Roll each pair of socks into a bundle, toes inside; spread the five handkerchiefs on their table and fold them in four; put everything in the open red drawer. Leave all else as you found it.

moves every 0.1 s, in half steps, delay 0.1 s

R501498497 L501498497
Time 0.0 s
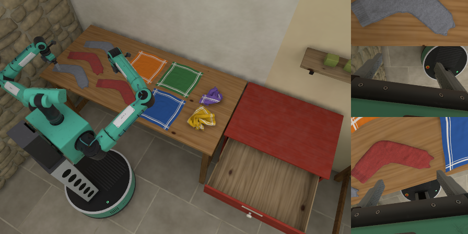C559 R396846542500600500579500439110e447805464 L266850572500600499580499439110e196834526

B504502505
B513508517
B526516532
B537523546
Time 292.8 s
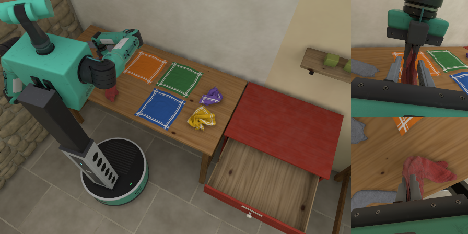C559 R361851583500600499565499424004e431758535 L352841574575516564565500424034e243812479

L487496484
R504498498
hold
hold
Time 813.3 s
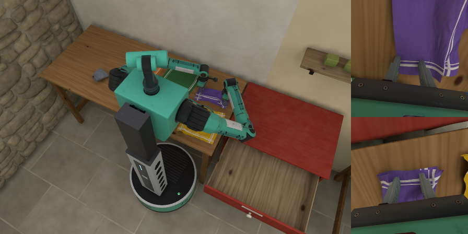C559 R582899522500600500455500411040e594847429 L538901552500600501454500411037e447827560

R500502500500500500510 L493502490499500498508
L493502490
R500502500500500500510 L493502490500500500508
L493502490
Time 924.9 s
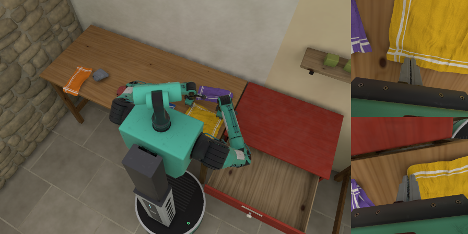C559 R569893484502600503454504411002e584852391 L516895509502600503455504411001e423830498

L513502512498500501524
L513502512498500501500
L511502512496500502514
L511502512
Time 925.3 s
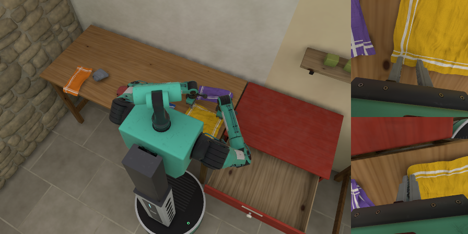C559 R569893484502600503454504411002e584852391 L518896511501600502454502411028e426830498

L509502509498500501500
hold
hold
hold
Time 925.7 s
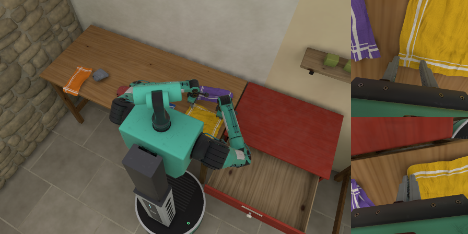C559 R569893484502600503454504411002e584852391 L520897514500600500455500411042e429830498

L499508498
L499516498
L499520498
L499518498
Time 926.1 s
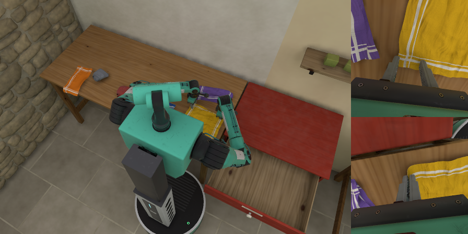C559 R569893484502600503454504411002e584852391 L520898514500600500455500411042e429830498

L499510498
hold
hold
L499502498
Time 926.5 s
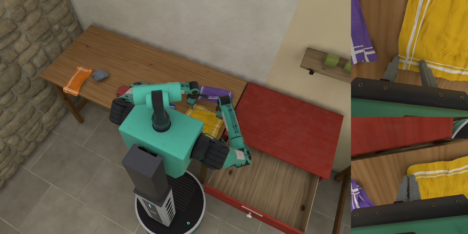C559 R569893484502600503454504411002e584852391 L520901514500600500454500411042e429831497

R499498498 L499504498500500500493
L498504496
L497504495500500500490
L496504493
L495504491500500500496
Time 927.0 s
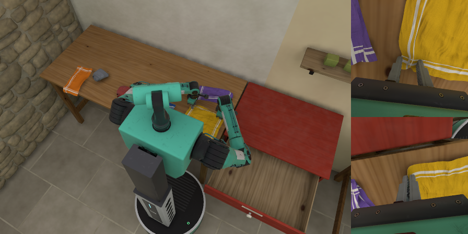C559 R569893484502600503454504411002e584852391 L520901514500600500454500411029e429831497

L495504491
L494504492500500500495
L494504492
L494504492500500500494
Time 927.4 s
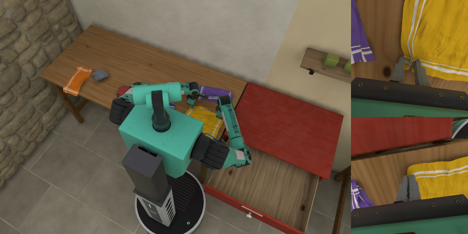C559 R569893484502600503454504411002e584852391 L519901513500600500454500411020e428831497

L494504492
L495504494500500500496
L494504492
L494504492500500500497
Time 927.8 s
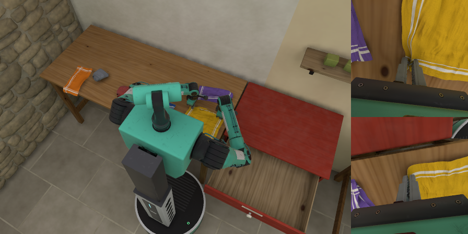C559 R569893484502600503454504411002e584852391 L518901511500600500454500411010e428832497

L494504492
L495504494500500500495
L494504492
L494504492
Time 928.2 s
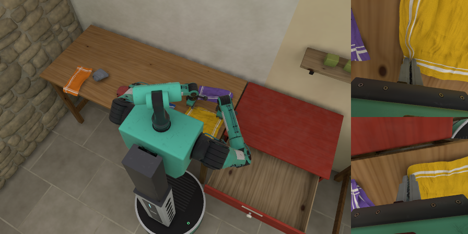C559 R569893484502600503454504411002e584852391 L518901510500600500454500411002e427832497

hold
hold
hold
L494490492
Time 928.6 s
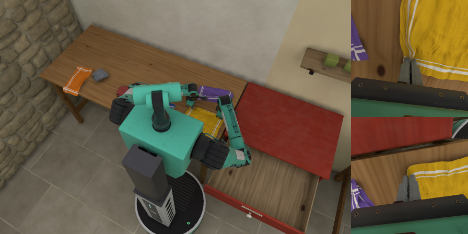C559 R569893484502600503454504411002e584852391 L518901510500600500454501411002e426832497

L492478488504500498500
L495470489505500497500
L495470489504498498500
L497480495
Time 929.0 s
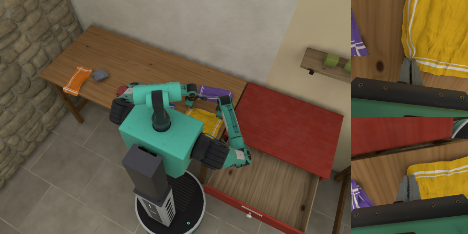C559 R569893484502600503454504411002e584852391 L516897508502600503454503411002e424831497

L499492498502500499500
L499498498
hold
hold
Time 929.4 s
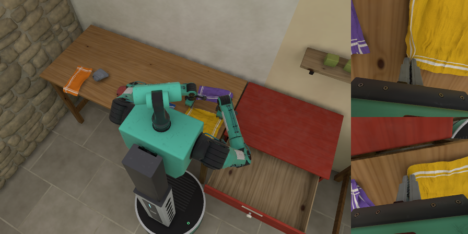C559 R569893484502600503454504411002e584852391 L516895508502600503455504411002e423831497

hold
R494480488505500497500 L495480489507500496500e489492505
R489464479512500494500 L489464479512500494500e477488507
R487460471516500492500 L486458473514500493500
R485464470516500492500 L485464472514500493500
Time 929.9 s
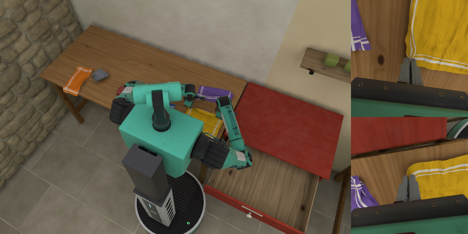C559 R567888482506599509455511412002e585852388 L515890505505599510455511411002e420830498

R485470472514500493500 L485472472516500492500
R486476473514500493500 L486478473516500492500
R485482472516500492500 L486480473516500492500
R486484469518500491500 L485482470518500491500
